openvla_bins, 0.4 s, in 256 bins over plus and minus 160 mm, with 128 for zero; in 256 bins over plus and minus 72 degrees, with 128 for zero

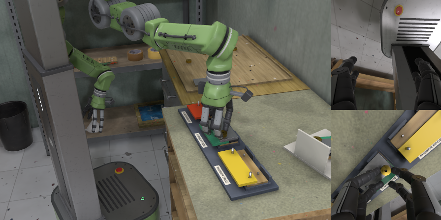R 141 54 970, 5 86 50, -49 46 -74, 22, tips 18 -19 147, 18 19 147, -18 13 147, -18 -13 147. L -364 65 1739, -31 91 27, 53 40 -74, 126, tips 18 74 147, 18 -74 147, -18 -74 147, -18 74 147. Base. Camera 1465, -5 -86 -50

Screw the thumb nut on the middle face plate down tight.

134 125 133 131 178 157 4 128 139 124 128 112 121 128 115 122 128 141 122 128 128 128 128 128 128 255 128 128 128 128 128 128 128 128 128 128 128 128 128 128 128
